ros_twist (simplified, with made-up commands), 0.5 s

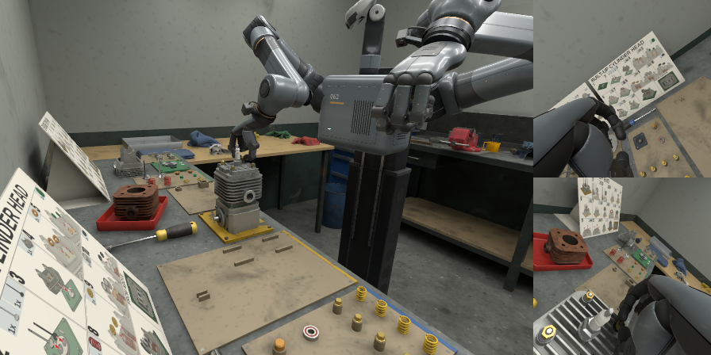R 506 -75 179, 1 -1 -100, 3 -100 1, 0, tips 15 35 107, 25 56 109, 6 44 64, -13 41 57. L 539 374 318, 0 0 -100, -100 0 0, 6, tips 17 -30 108, 25 -62 109, 6 -44 75, -13 -40 66. Base. Camera 977 584 379, -62 -73 -29, -77 64 4

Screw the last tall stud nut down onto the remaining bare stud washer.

right_twist: {linear: {x: -0.001, y: 0.002, z: 0.000}, angular: {x: 0.00, y: 0.00, z: -0.40}}
right_gripper: {position: 0.000}
right_thumb: {thumb_x: 0.000, thumb_y: 0.000, thumb_z: 0.000}
right_index: {index_x: 0.000, index_y: 0.000, index_z: 0.000}
right_middle: {middle_x: 0.000, middle_y: 0.000, middle_z: 0.000}
right_ring: {ring_x: 0.000, ring_y: 0.000, ring_z: 0.000}
left_twist: {linear: {x: 0.000, y: 0.000, z: 0.000}, angular: {x: 0.00, y: 0.00, z: 0.00}}
left_gripper: {position: 0.006}
left_thumb: {thumb_x: 0.000, thumb_y: 0.000, thumb_z: 0.000}
left_index: {index_x: 0.000, index_y: 0.000, index_z: 0.000}
left_middle: {middle_x: 0.000, middle_y: 0.000, middle_z: 0.000}
left_ring: {ring_x: 0.000, ring_y: 0.000, ring_z: 0.000}
cmd_vel: {linear: {x: 0.000, y: 0.000}, angular: {z: 0.000}}
